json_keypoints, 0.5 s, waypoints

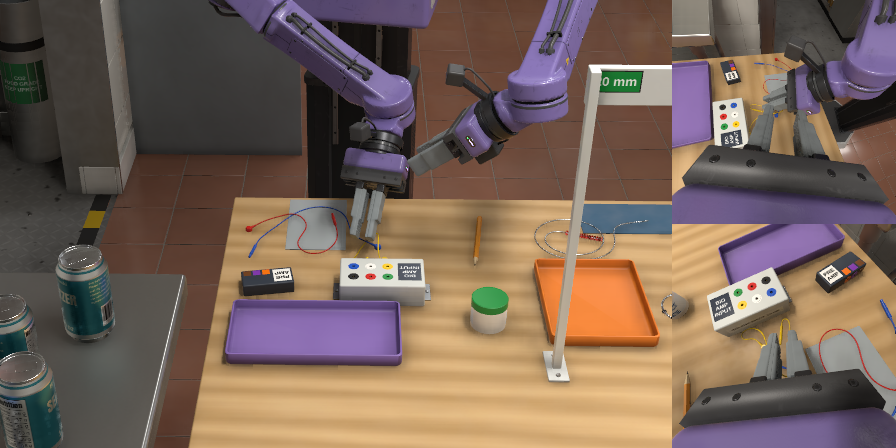R 579 143 43, 71 -5 -71, -6 -100 0, 13. L 564 230 173, -13 -75 -65, -98 18 0, 30. Camera 2001 423 979, -82 -19 -54, -22 98 0
{"right": {"points": [494.6, 148.8, 128.2, 580.3, 159.9, 43.4, 578.3, 126.8, 43.5]}, "left": {"points": [580.1, 319.8, 250.1, 539.4, 234.1, 172.5, 588.8, 225.3, 172.6]}}

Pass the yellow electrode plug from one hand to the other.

{"right": {"points": [517.6, 155.4, 104.3, 603.4, 167.3, 19.6, 601.3, 134.1, 19.4]}, "left": {"points": [580.1, 320.0, 250.0, 539.5, 234.2, 172.5, 588.9, 225.4, 172.5]}}
